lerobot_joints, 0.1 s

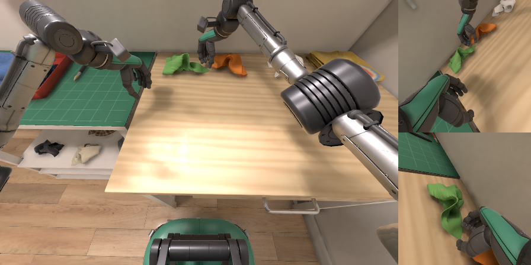R joints 96 1 -45 33 53 -65 -13, 778 -30 42, 1 0 -100, 82 57 1, 29, tips 15 25 124, 21 69 125, 4 69 125, -12 70 121, -28 72 109. L joints 62 47 -29 116 54 -88 22, 571 186 65, 0 -1 -100, -94 35 0, 42, tips 15 -18 124, 21 -75 125, 4 -75 125, -12 -76 121, -28 -78 110. Torso joints 111. Base. Head 0 38. Camera 218 0 345, 56 0 -83, 0 -100 0
{"right_j1.pos": 96.3, "right_j2.pos": 1.1, "right_j3.pos": -44.9, "right_j4.pos": 33.4, "right_j5.pos": 52.8, "right_j6.pos": -65.3, "right_j7.pos": -13.4, "right_grip.pos": 30, "right_thumb_x.pos": 14.7, "right_thumb_y.pos": 24.6, "right_thumb_z.pos": 124.4, "right_index_x.pos": 21.2, "right_index_y.pos": 68.9, "right_index_z.pos": 125.1, "right_middle_x.pos": 4.3, "right_middle_y.pos": 68.7, "right_middle_z.pos": 125.4, "right_ring_x.pos": -12.4, "right_ring_y.pos": 69.7, "right_ring_z.pos": 121.3, "right_little_x.pos": -27.9, "right_little_y.pos": 72.0, "right_little_z.pos": 109.3, "left_j1.pos": 61.8, "left_j2.pos": 47.0, "left_j3.pos": -29.0, "left_j4.pos": 116.0, "left_j5.pos": 54.5, "left_j6.pos": -87.6, "left_j7.pos": 22.5, "left_grip.pos": 44, "left_thumb_x.pos": 15.0, "left_thumb_y.pos": -18.2, "left_thumb_z.pos": 124.0, "left_index_x.pos": 20.9, "left_index_y.pos": -75.3, "left_index_z.pos": 125.3, "left_middle_x.pos": 4.0, "left_middle_y.pos": -75.0, "left_middle_z.pos": 125.4, "left_ring_x.pos": -12.3, "left_ring_y.pos": -76.0, "left_ring_z.pos": 121.5, "left_little_x.pos": -27.7, "left_little_y.pos": -77.9, "left_little_z.pos": 109.6, "t1.pos": 111.5, "forward.pos": 0.0, "left.pos": 0.0, "turn_left.pos": 0.0, "pan.pos": 0.0, "tilt.pos": 38.0}

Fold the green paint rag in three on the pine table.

{"right_j1.pos": 96.0, "right_j2.pos": 0.2, "right_j3.pos": -44.3, "right_j4.pos": 30.3, "right_j5.pos": 53.2, "right_j6.pos": -63.2, "right_j7.pos": -15.5, "right_grip.pos": 30, "right_thumb_x.pos": 14.5, "right_thumb_y.pos": 24.4, "right_thumb_z.pos": 124.4, "right_index_x.pos": 21.2, "right_index_y.pos": 69.0, "right_index_z.pos": 125.1, "right_middle_x.pos": 4.2, "right_middle_y.pos": 68.7, "right_middle_z.pos": 125.0, "right_ring_x.pos": -12.4, "right_ring_y.pos": 70.2, "right_ring_z.pos": 121.4, "right_little_x.pos": -27.9, "right_little_y.pos": 71.8, "right_little_z.pos": 109.3, "left_j1.pos": 61.8, "left_j2.pos": 47.0, "left_j3.pos": -29.0, "left_j4.pos": 116.0, "left_j5.pos": 54.4, "left_j6.pos": -87.6, "left_j7.pos": 22.4, "left_grip.pos": 43, "left_thumb_x.pos": 15.1, "left_thumb_y.pos": -18.1, "left_thumb_z.pos": 124.0, "left_index_x.pos": 20.9, "left_index_y.pos": -75.4, "left_index_z.pos": 125.3, "left_middle_x.pos": 3.9, "left_middle_y.pos": -74.4, "left_middle_z.pos": 125.5, "left_ring_x.pos": -12.3, "left_ring_y.pos": -75.9, "left_ring_z.pos": 121.5, "left_little_x.pos": -27.7, "left_little_y.pos": -77.8, "left_little_z.pos": 109.6, "t1.pos": 111.5, "forward.pos": 0.0, "left.pos": 0.1, "turn_left.pos": 0.0, "pan.pos": 0.0, "tilt.pos": 38.0}
